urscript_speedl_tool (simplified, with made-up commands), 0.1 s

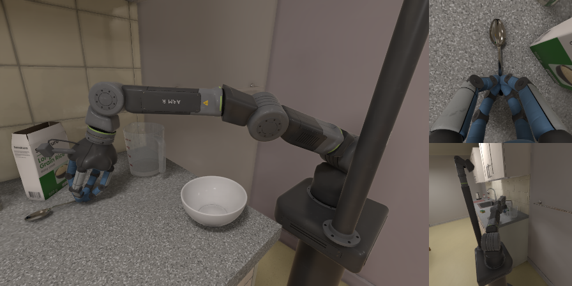R -307 322 437, -33 93 -14, -4 13 99, 4, tips 0 -10 147, 8 0 147, 1 10 148, -8 -1 147. Camera 1253, 2 36 93, 100 -6 0

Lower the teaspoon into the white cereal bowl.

speedl(in_tool([-0.045, -0.015, -0.069, 0.02, -0.07, 0.32]), a=5)
rq_move(255)
set_thumb([0.000, -0.010, -0.004])
set_index([0.000, 0.000, 0.000])
set_middle([0.000, 0.000, 0.000])
set_ring([0.000, 0.000, 0.000])
